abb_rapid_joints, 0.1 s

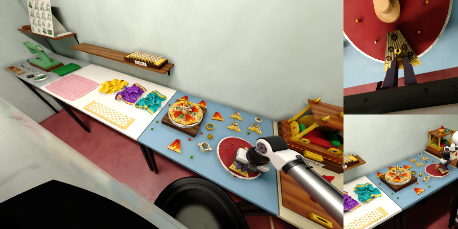R joints 94 97 -101 132 88 -77 -141, 549 -172 869, -1 1 -100, -2 -100 -1, 13. Torso joints 658. Base. Camera 240 37 1448, 59 31 -74, 47 -88 0
MoveAbsJ [93.7,96.9,-101.2,131.8,88.2,-77.2,-141.4], vmax, fine, tool0;
g_MoveTo 12.7;
Set_torso [658.1];
Set_base [0.0,0.0,0.0];

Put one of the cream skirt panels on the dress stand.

MoveAbsJ [93.4,96.7,-101.5,131.5,88.0,-77.1,-141.5], vmax, fine, tool0;
g_MoveTo 0.2;
Set_base [-0.2,0.0,0.0];
